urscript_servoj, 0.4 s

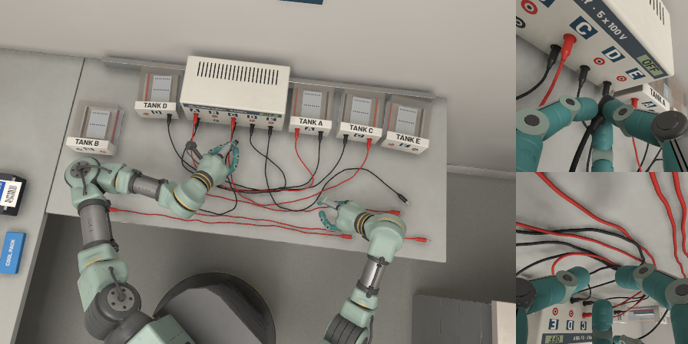R joints 62 1 -31 57 107 -117 -82, 602 56 86, -9 64 -76, -91 25 32, 25, tips 0 -20 147, 18 11 147, -18 11 147. L joints 43 67 -50 137 48 -102 -76, 519 365 141, 84 23 -50, 50 6 86, 7, tips 0 10 147, 12 -6 146, -11 -6 147. Torso joints 308. Base. Camera 328 54 1242, 17 18 -97, 72 -69 0
servoj([1.0893, 0.0191, -0.5495, 1.0027, 1.8749, -2.0382, -1.4306]) # right
rq_move(209) # right
set_thumb([0.000, -0.020, 0.147]) # right
set_index([0.018, 0.011, 0.147]) # right
set_middle([-0.018, 0.011, 0.147]) # right
servoj([0.7469, 1.1620, -0.8699, 2.3984, 0.8419, -1.7861, -1.3263]) # left
rq_move(242) # left
set_thumb([0.000, 0.010, 0.147]) # left
set_index([0.012, -0.006, 0.146]) # left
set_middle([-0.011, -0.006, 0.147]) # left
set_torso([0.308])
set_base([0.000, 0.000, 0.0000])

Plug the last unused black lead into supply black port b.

servoj([1.0898, 0.0189, -0.5492, 1.0008, 1.8745, -2.0379, -1.4320]) # right
rq_move(210) # right
set_index([0.019, 0.010, 0.147]) # right
servoj([0.5251, 1.1116, -0.8974, 2.2018, 0.5245, -1.8740, -0.9917]) # left
rq_move(255) # left
set_thumb([0.000, -0.003, 0.140]) # left
set_index([-0.004, 0.002, 0.137]) # left
set_middle([0.006, 0.003, 0.137]) # left
set_base([0.000, 0.000, -0.0001])
